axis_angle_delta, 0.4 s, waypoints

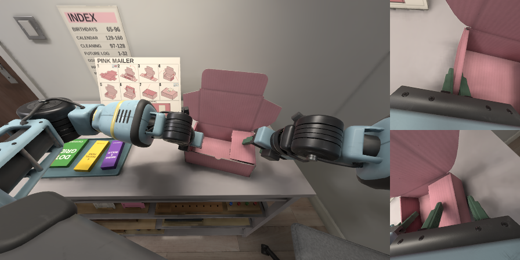R 563 -72 81, 51 31 -80, 3 -94 -34, 59. L 551 158 31, 55 4 -83, 5 -100 -1, 9. Base. Camera 213 27 428, 70 24 -67, 33 -95 0

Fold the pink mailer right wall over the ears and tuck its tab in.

right position: 0.0 2.0 -2.7; rotation: -1.00 -0.02 0.01 15.2; gripper: 5.8
left position: 0.0 -0.1 -0.9; rotation: 0.31 0.95 -0.04 0.8; gripper: 0.0
base: 0.0 0.0 0.0
